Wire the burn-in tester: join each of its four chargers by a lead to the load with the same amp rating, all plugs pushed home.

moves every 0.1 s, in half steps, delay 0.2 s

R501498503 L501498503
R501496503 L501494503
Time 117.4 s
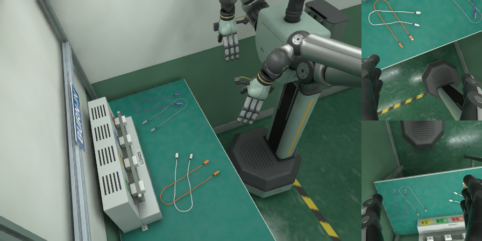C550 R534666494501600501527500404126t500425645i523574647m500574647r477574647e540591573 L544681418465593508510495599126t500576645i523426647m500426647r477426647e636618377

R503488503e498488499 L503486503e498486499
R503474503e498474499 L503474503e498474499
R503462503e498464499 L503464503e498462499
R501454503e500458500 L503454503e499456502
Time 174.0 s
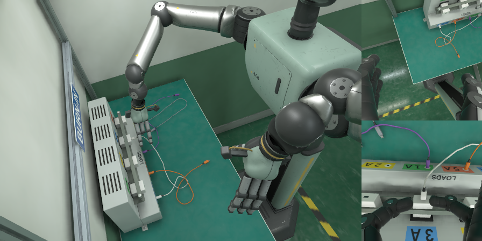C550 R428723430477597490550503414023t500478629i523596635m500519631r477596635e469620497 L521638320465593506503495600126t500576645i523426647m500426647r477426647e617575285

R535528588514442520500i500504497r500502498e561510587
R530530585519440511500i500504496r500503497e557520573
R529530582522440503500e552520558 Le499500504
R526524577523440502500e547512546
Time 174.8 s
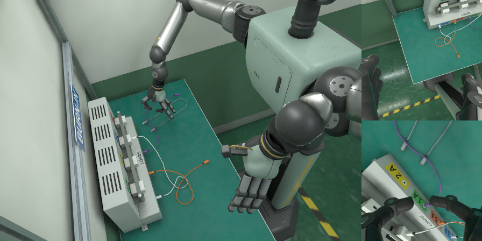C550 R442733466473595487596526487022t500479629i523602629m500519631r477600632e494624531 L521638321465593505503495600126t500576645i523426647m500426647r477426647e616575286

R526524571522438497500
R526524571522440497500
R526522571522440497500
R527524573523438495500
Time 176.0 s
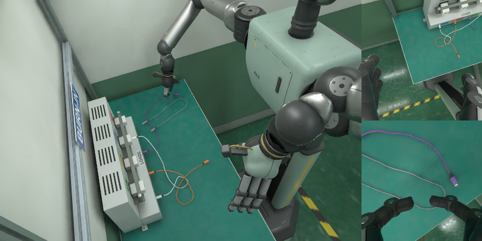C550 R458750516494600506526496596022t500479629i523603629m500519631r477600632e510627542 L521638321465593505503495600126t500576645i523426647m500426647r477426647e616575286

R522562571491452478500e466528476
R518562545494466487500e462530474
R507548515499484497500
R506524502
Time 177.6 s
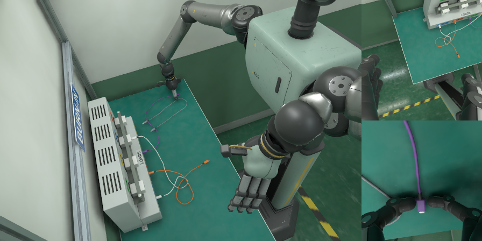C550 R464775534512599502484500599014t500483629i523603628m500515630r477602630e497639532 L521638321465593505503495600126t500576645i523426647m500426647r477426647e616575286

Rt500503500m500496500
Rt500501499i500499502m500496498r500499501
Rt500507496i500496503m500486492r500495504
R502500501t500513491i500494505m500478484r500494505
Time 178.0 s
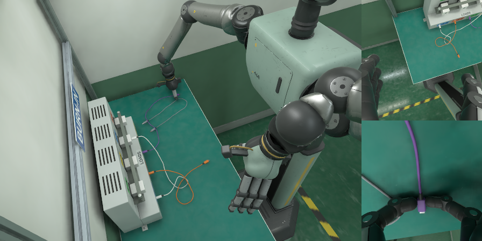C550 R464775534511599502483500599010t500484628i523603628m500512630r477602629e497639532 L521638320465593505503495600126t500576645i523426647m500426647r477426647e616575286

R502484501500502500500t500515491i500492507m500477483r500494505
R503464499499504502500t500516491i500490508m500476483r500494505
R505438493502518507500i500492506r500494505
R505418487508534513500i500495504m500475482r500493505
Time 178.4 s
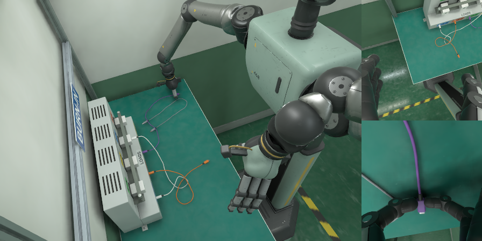C550 R464773534511599503484499599008t500486627i523596635m500511629r477597634e498638533 L521638321465593505503495600126t500576645i523426647m500426647r477426647e616575286

R504408472511546523500r500493504
R502406452513550530500
R500414428505552529500t500515490r500494504
R497428406494556523500i500499500r500493504
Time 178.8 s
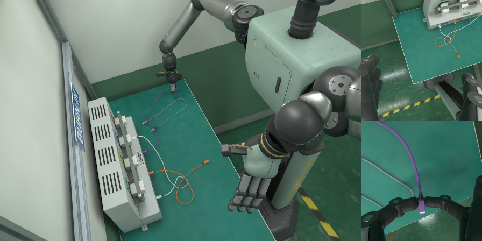C550 R464756530499600507511493599007t500486628i523589640m500511630r477588640e511629542 L521638321465593505503495600126t500576645i523426647m500426647r477426647e616575286

R496446391486558516500
R495462382481558512500i500498501r500497501
R494472377478558509500i500495503r500498501
R497478376476558509500i500494503r500497501
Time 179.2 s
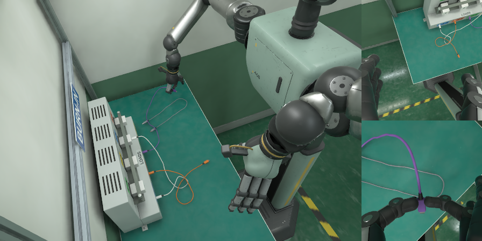C550 R463742509486599506551502586007t500486628i523588640m500511630r477582644e519626546 L521638321465593505503495600126t500576645i523426647m500426647r477426647e616575286

R496480378477558507500
R497480376475558506500e438504466
R495478375473558503500i500497501r500499501
R494478377474558502500i500496502
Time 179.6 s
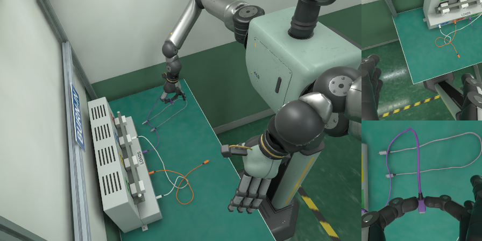C550 R461737482481598496582518554007t500486628i523582643m500511630r477579645e510628542 L521638321465593505503495600126t500576645i523426647m500426647r477426647e616575286

R496480378475558500500
R495480380475558498500
R497480376473558497500
R495480375474558495500e425508419
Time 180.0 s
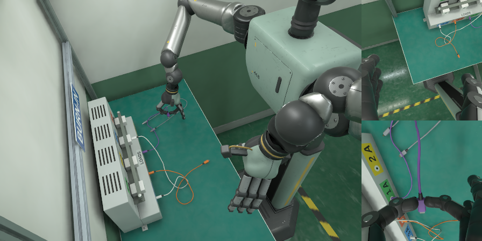C550 R460733455476596488596525511007t500486628i523578645m500511630r477578645e495629532 L521638321465593505503495600126t500576645i523426647m500426647r477426647e616575286

R494480377475558493500r500501499
R494478377477558492500
R496478378477558492500
R494478377475560491500m500475480r500499500
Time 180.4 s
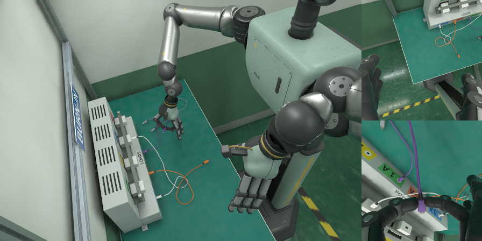C550 R458729428473594481592519465007t500486628i523578645m500511630r477578645e479632514 L521638321465593505503495600126t500576645i523426647m500426647r477426647e616575286

R494480377476560490500e459512386
R494480377479558488500e465504376
R493478379484558484500e473504370
R493482381490554480500e485508368
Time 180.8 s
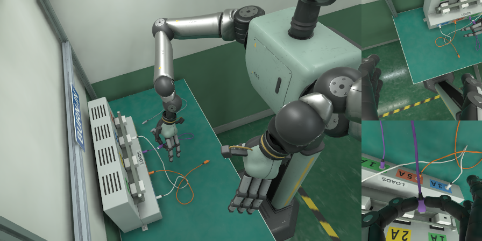C550 R457725400471593478568504427007t500486628i523578645m500511630r477578645e468635490 L521638320465593505503495600126t500576645i523426647m500426647r477426647e616575286

R490498389505542474500e495492350
R490518401517528470500e507472339
R486540423520514473500e520480350
R482566449517506481500e531510382
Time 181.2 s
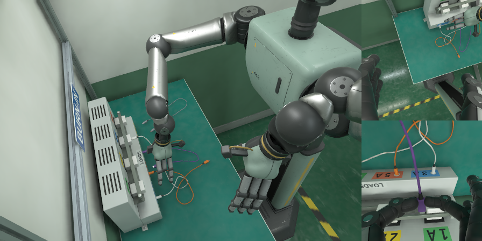C550 R455724375480597486538495408007t500486628i523578645m500511630r477577645e464635461 L521638320465593505503495600126t500576645i523426647m500426647r477426647e617575286

R475558474508500490500
R469532487501500496500
R475508498
hold
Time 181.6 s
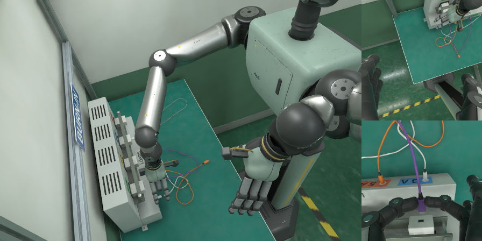C550 R451735365492600497534500406007t500486628i523578645m500511630r477577645e469635435 L521639320465593506503495600126t500576645i523426647m500426647r477426647e617575286

R499498502
hold
hold
R493498502497500501500
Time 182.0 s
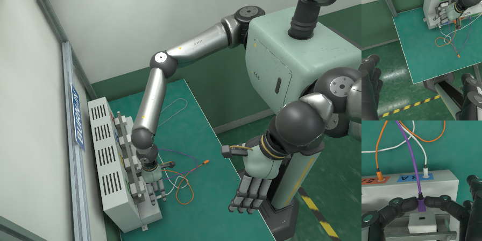C550 R448736364492600497534500406007t500486628i523578645m500511630r477577645e470635433 L521638320465593505503495600126t500576645i523426647m500426647r477426647e617575286

R485498501496498501500
R489498502
R497498503497500501500
hold
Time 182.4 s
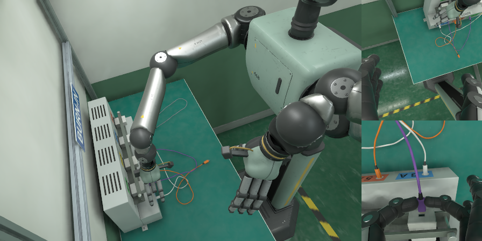C550 R446736364492600495535498406007t500486628i523578645m500511630r477577645e470635434 L521638320465593506503495600126t500576645i523426647m500426647r477426647e617575286

hold
R499498502501500498500
R497498501
R496498501
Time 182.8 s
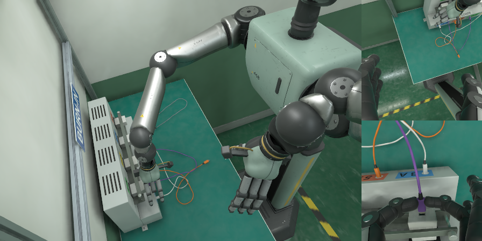C550 R446736364491599495535498406007t500486628i523578645m500511630r477577645e470636434 L521638320465593506503495600126t500576645i523426647m500426647r477426647e617575286

R494498500502500501500
R491498501
R489498500
R487498500
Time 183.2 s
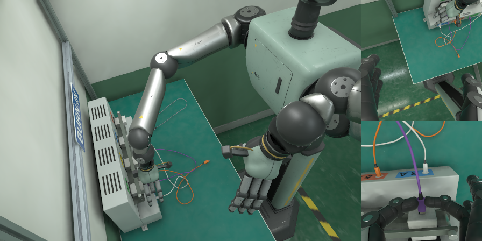C550 R445736363492600496535499406007t500486628i523578645m500511630r477577645e471636433 L521638320465593505503495600126t500576645i523426647m500426647r477426647e617575286

hold
R487496500
R487498500
R485498499
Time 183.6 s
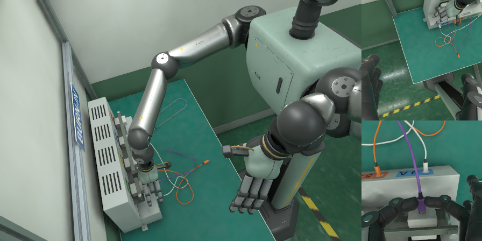C550 R445736363492600496535499406007t500486628i523578645m500511630r477577645e471636432 L521638320465593505503495600126t500576645i523426647m500426647r477426647e616575286

hold
R486496497
R488498498
hold
